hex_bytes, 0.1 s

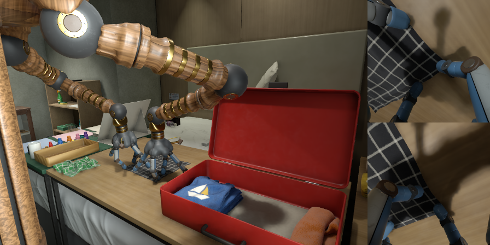R -129 485 1016, 0 100 0, -35 0 -94, 33, tips 0 -27 177, 143 0 160, 0 26 177, -138 0 165. L -308 478 1156, 7 99 11, -59 13 -80, 43, tips 0 33 180, 146 0 157, 0 -30 179, -146 0 158. Base. Camera 502, -1 23 97, 100 4 0

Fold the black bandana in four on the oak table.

7F87FE8028028007DBC848007F380D80080080080080080080080080080A8028097D8804849C528007EA7FC800800800800800800800800800800800800
